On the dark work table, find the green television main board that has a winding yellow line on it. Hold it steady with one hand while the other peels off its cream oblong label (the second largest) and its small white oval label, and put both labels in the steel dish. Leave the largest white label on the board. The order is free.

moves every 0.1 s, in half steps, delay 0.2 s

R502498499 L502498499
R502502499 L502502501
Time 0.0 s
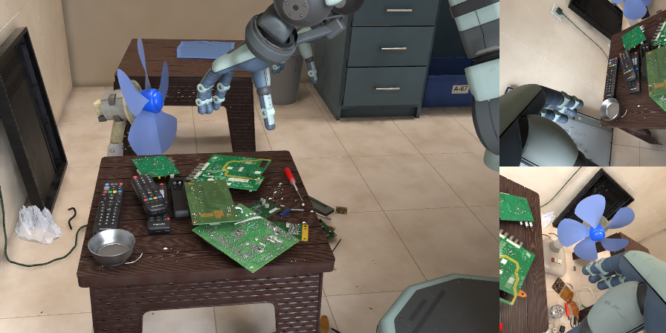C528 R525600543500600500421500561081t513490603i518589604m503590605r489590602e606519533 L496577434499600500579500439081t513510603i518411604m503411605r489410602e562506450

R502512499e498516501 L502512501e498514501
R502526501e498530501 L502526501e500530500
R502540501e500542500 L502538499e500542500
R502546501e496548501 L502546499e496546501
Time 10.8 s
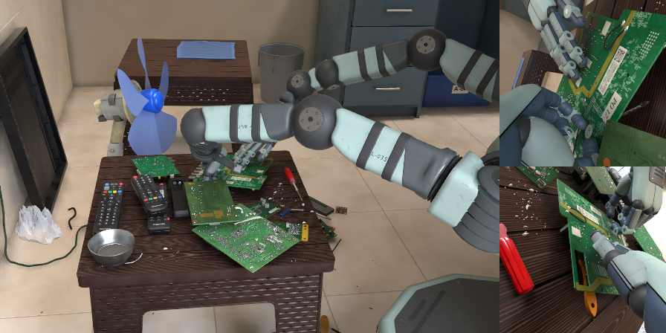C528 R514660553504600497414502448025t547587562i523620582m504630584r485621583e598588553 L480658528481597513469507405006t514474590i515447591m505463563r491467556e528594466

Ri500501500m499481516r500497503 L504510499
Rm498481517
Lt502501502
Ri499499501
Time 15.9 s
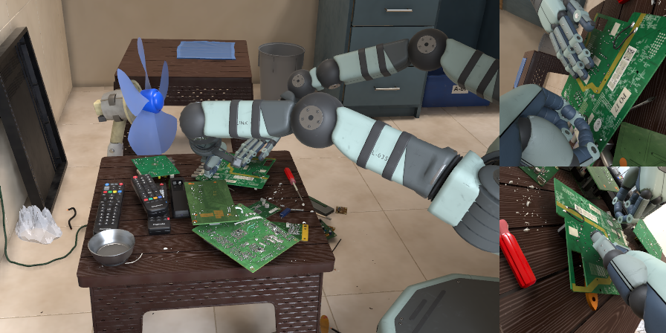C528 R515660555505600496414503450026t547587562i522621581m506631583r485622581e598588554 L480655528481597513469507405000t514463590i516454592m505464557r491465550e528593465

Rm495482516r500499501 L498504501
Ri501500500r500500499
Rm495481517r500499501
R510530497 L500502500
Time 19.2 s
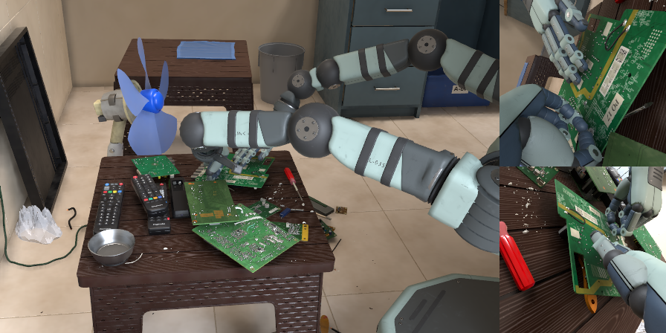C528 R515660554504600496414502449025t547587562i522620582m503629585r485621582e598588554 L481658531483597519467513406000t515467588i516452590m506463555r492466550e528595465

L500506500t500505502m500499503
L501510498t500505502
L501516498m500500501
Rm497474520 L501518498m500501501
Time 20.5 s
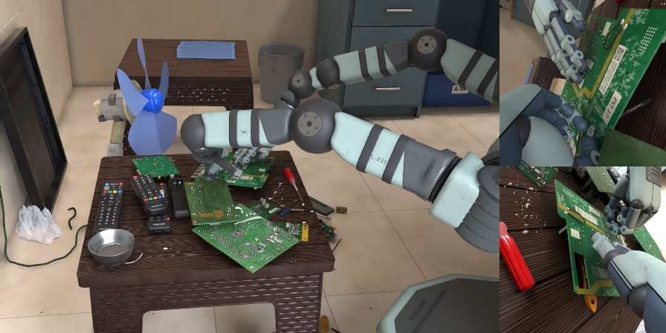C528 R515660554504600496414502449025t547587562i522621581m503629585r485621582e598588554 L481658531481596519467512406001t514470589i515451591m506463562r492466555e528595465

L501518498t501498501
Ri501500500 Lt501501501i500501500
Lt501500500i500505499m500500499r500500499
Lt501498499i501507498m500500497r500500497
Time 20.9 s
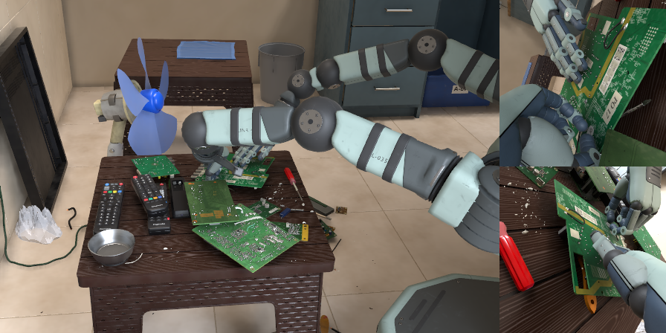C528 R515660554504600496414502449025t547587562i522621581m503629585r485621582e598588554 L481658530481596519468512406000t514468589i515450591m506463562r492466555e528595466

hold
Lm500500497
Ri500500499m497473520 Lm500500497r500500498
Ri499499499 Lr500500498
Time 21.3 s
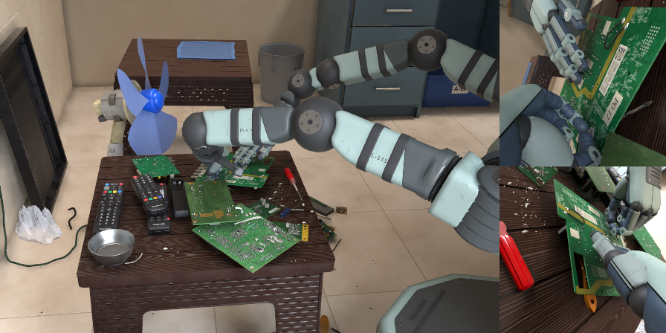C528 R515660554504600496414502449025t547587562i523621581m504629585r485621582e598588554 L481658531481596519468512406000t514467588i516453590m506463559r492466553e528595466

Ri499499499m497472520 L501510496498498499500i501503500
Ri499500498 L502498493498490499500t500505503i499498501m500500501r500500501
Ri499500498 L504486493498480499500t500509502i498491502m500500504r500500503
Ri500501497m497473520 L504476493496470499500t500512501i498488501m499500505r500500504
Ri500501496m497473520 L507468496496464499500t500511501m499500502
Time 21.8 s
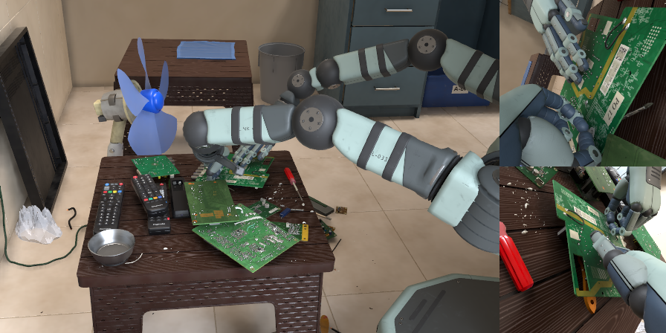C528 R514660554504600496414502449024t547587562i523620583m504628586r485621582e598588554 L481658531482597518470512405000t514467588i516453590m506463557r492466551e530593467

Ri500502495 L507472494496460499500m500500502
Ri500502495 L507480494496460499500
Ri500500501 L507488494496460499500i500499500e548456518
Ri500499502 L507492496496460499500e541456505
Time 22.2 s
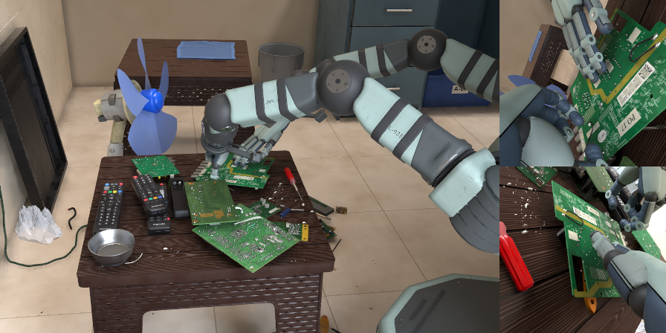C528 R514660554504600496414502449025t547587562i522621580m504629585r485621582e598588554 L482652529479597509498509400016t514481590i514441591m505463562r492466555e543577475

Ri500498503 L507494494495460497500e535460499
Ri500500501 L507496494495462497500e531468498
Ri500500501m497473521 L507500496496460499500e527472499
L507502496494460500500e522476496
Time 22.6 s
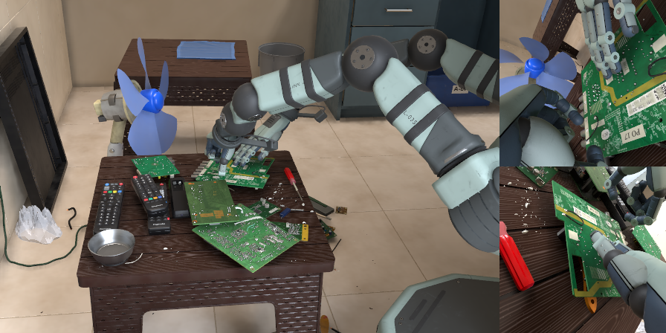C528 R515660554504600496414502449025t547587562i522620581m504629585r485621582e598588554 L483650527478598502523507403017t514481590i514440591m505463563r492466555e549571475

L507502494494460500500e515480496
Rm497473520 L507502494495460497500e512486497
Rm497474520 L507504494495460497500e508492498
L505506495496460499500e504498499
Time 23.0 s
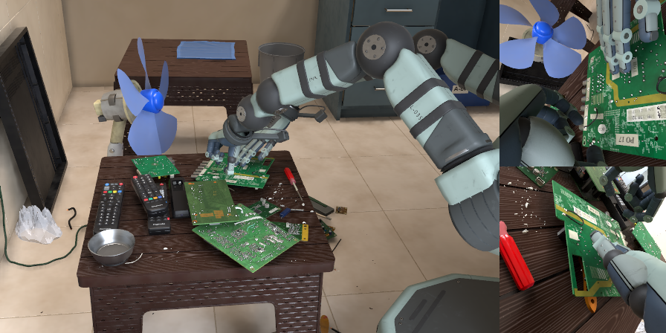C528 R515660554504600496414502449025t547587562i522621581m504629585r485621582e598588554 L485650526480598491553503415017t514481590i514440591m505463563r492466555e554564474

Rm497473520 L505508495496460499500e499504502
L505510495496460499500e495510505
L507512494496460499500e492516508
L507512494496462499500e490520509
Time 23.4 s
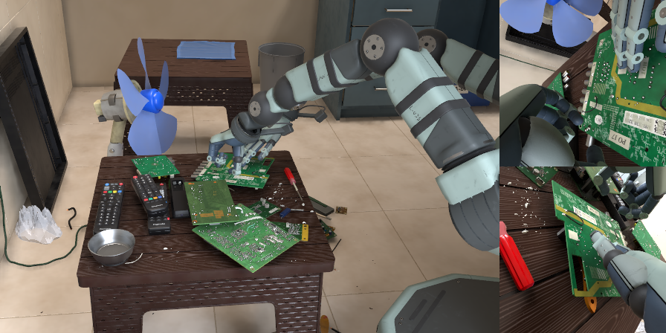C528 R515660554504600496414502449025t547587562i522621581m504629586r485621582e598588554 L487651525486598483575500434017t514481590i514440591m505463563r492466555e554565474

L507512494496460499500e492526517
L505514495496464499500e493528519
L503512495496470499500e494526516
L501508496496480499500
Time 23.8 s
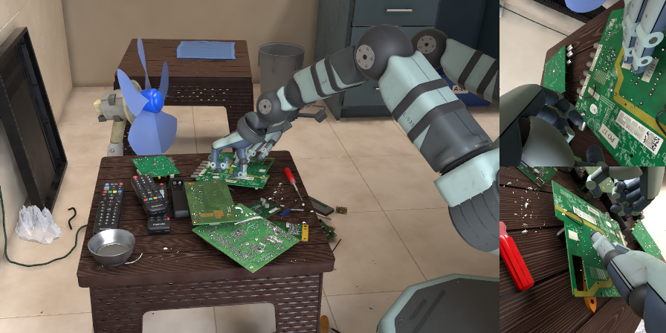C528 R514660554504600496414502449025t547587562i522620582m504629586r485621582e598588554 L489653523492597478591498458017t514481590i514440591m505463563r492466555e553569477

hold
Rm496473519 L500502500500498500500
hold
hold
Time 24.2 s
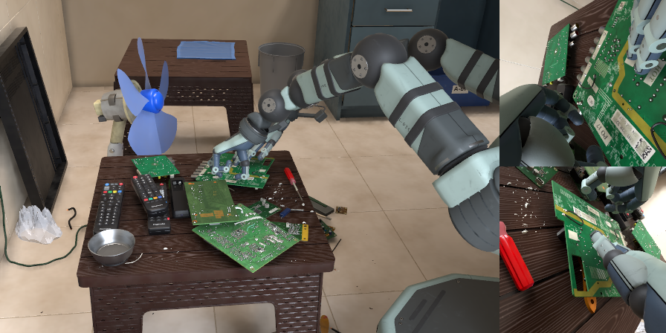C528 R514660554504600496414502449025t547587562i522620582m504629586r485621582e598588554 L489654523496597475595497469017t514481590i514440591m505463563r492466555e553571478

L501504502497496497500
L504508505494494493500
Rm497473520 L504512505496496493500
Rm497472520 L501514502
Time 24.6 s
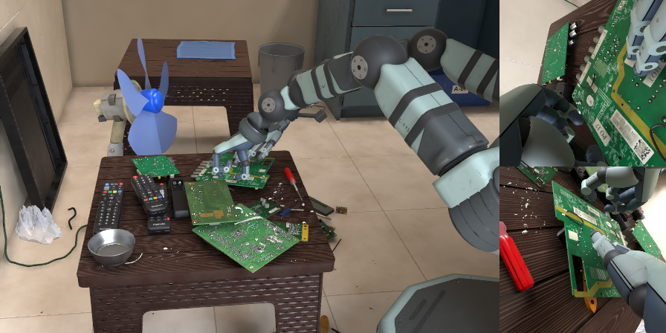C528 R514660554504600496414502449025t547587562i522620582m504629585r485621582e598588554 L490655523498596473596494472017t514481590i514440591m505463563r492466555e553573480

L502518499
L502520499
L502516499500500500500
Rm497472521
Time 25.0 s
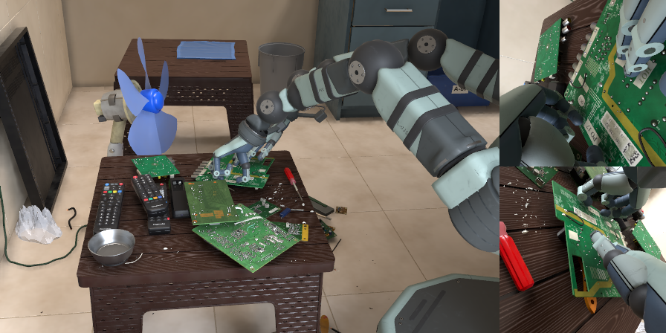C528 R514660554504600496414502449025t547587562i522620582m503629585r485621582e598588553 L490657523499596473596493472017t514481590i514441590m505463563r492466555e552575480

Li500499502
Lt500500501
Rm497473521 Lt500499501i500500502
Lt500495501i500504502
Li500504501
Rm497473520 L504516499i500504501
Lt500501500i500504501
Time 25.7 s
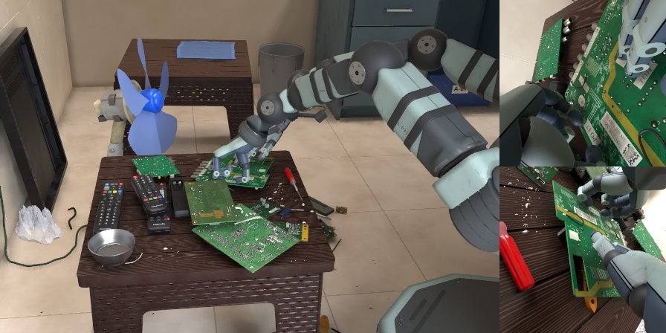C528 R515660554504600496414502449025t547587562i522620581m503630585r485621582e598588554 L490657523499597474596494473014t514479590i514442591m505463563r492466555e552575480

Lt501501500i500500501
Rm497472520 Lt501498499i500502500m500500498r500500499
Lt501496499i500502500m500500497r500500498
Rm498472520 Lr500500497
Li501504500m500500497
Lr500500498
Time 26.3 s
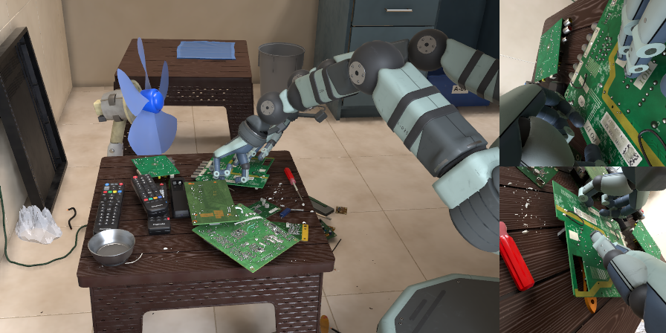C528 R515660554504600496414502449025t547587562i522620582m503629585r485621582e598588553 L490657523499597474596494473013t514479590i514444590m506463560r492466554e552575480

hold
Li500504500m500500498r500499498
hold
L504512499
L502506499
L502504499
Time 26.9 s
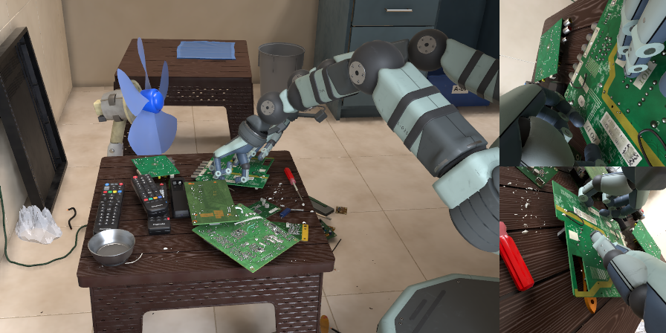C528 R514660554504600496414502449025t547587562i522620582m504629585r485621582e598588553 L490657523499596474596494473013t514479590i514444590m506463557r492465550e552575480

L502502499
L502500499t501497499i501504499m500500499
Rm497473520 Lt501497500i501505499r500499499
L502498499t500497499i501506498m500500498r500499498
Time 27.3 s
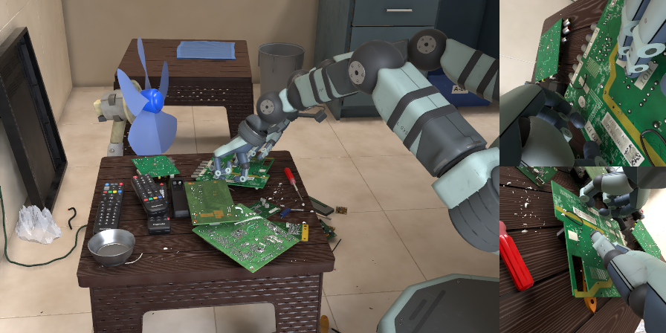C528 R514660554504600496414502449025t547587562i522620582m504629585r485621582e598588554 L490657523499596473596493472009t514476589i515445591m506463556r492465550e552575480

L502496499t500497499i501506498m500500498
L500494500t500497499i500504499r500499498
Rm497474520 L500496500t500497500m500499498
Lt500501502i500500502m500500508r500502508
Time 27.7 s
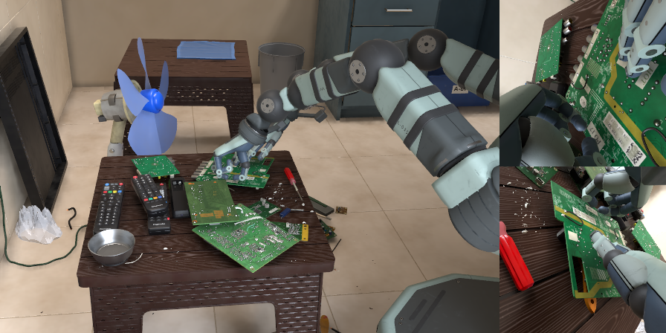C528 R514660554504600496414502449025t547587562i522620582m504629585r485621582e598588554 L490656523500596473596493472003t515472588i516451589m506463554r492464548e553574480

Lt500498502i500502502
Lt500497501
R500500500500500500500 Lt500496501i500504501r500500502
Lt500496500i501504500
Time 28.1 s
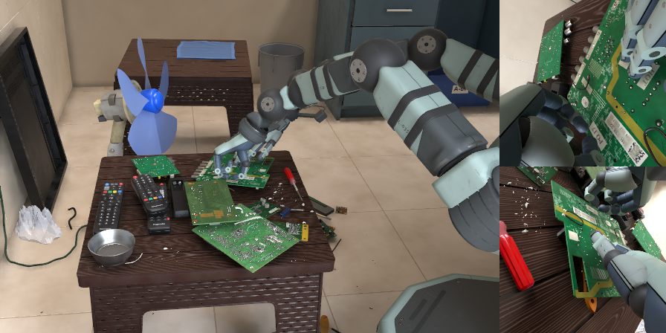C528 R515660554504600496414502449025t547587562i522621581m504629585r485621582e598588554 L490655523500596473596493472000t515470590i516453591m506463561r492466555e553574480

Rm497476517 Lt500496500i501504500
Lt500496500
Rm498484510 Lt500498500i499500500
R510524499504502484500m499486509 L500500500t500498498i500503498m500500499r500500499
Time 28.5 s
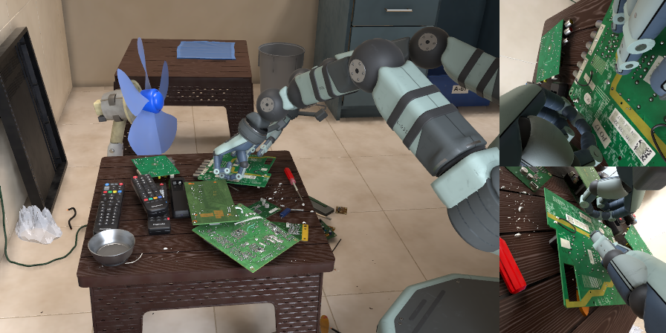C528 R513658554500600495414497449020t547587562i522620582m502619596r485621582e599587555 L490656523500596473596493472000t515466591i516456592m506463562r492466556e553574480

R516540498508502475500m499487508 L502498499t500498498m500500498r500500498
R520548497509502473500m499487508 L501496498m500500497r500500497
R517546495508500475500m500485510
Rm500484513 L498504501m500500498r500500498
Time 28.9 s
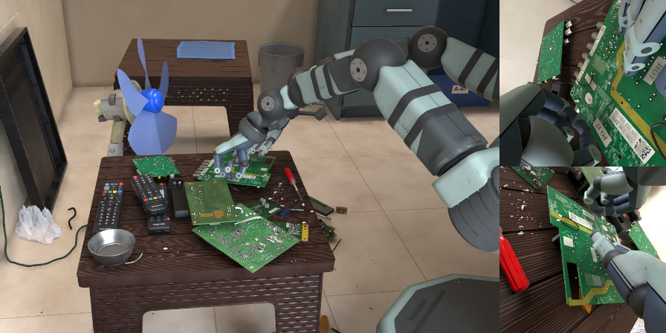C528 R515659555505600497414503450024t547587562i522620582m502627588r485621582e598587553 L491655523499596473596493472000t515466590i516457591m506463560r492466554e553573480

Rm500484514 Lm500500498r500499498
L499502498
hold
R510536491i500499500
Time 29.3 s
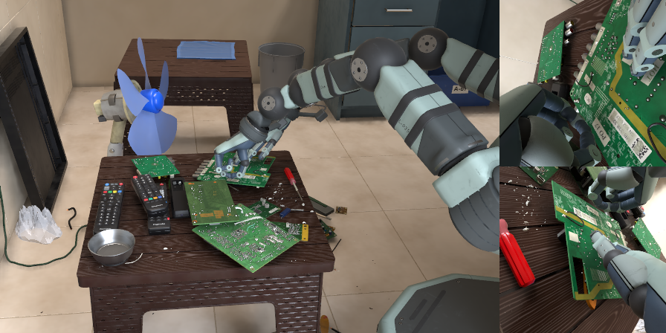C528 R515660555505600497414503450025t547587562i522621581m503629585r485621582e598587553 L491655523500596473596493472000t515466590i516457591m506463558r492465551e553574480

R511536493i500499500m500482516
hold
Ri500501500 L498502501
Ri500501499m501481517 L498502501503500497500
Ri500499501 L497502503509498495500t500501500i500499500m500500501r500501502
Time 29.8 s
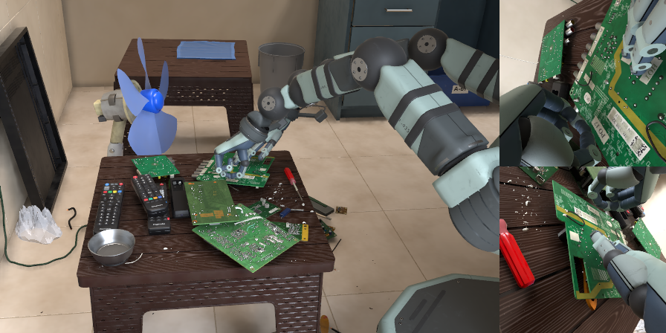C528 R515660555505600497413503450025t547587562i522620580m503630584r485622581e598587553 L491655523500596473596493472000t515466590i516457591m506463557r492465551e553573480

Ri500499500 L493500506516496491500t500504500i499494500m500500502r500501504
Ri500499501m500480518 L491500506518498491500t500506500i499493500m499499503r500501504
Ri500500499 L493500506520498490500i499494500m499500502
Ri500499500m500479518 L493500506520498490500m500500502
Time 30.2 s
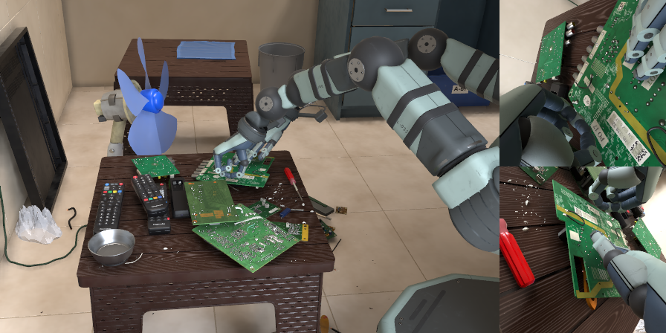C528 R515660555505600497413503450026t547587562i523621582m503630584r485622581e598587553 L490655524503598479596491473000t514467590i516455591m506463558r492466553e551573478

Ri500500499 L493502506516498491500
Rm501478518 L497508503m500500501
Ri500501498 L500512500m500500501
Ri500501498m501478518 L499512498502500499500
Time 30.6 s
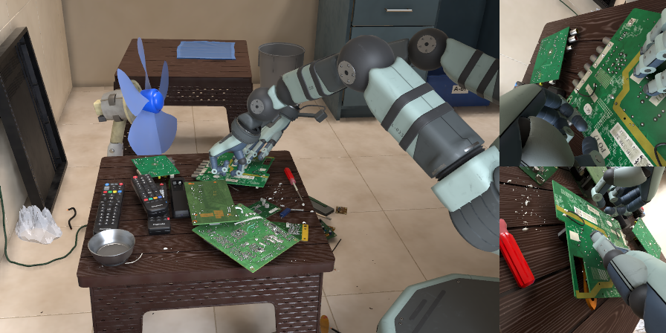C528 R515660555505600497413503450025t547587562i523620582m503630584r485622581e598587553 L489655526510599493596489473003t514472590i515449592m505463561r492466555e545571472

Ri500501498 L499510498m500501501
Ri500501497
Ri500501497
Ri500501496m501478519
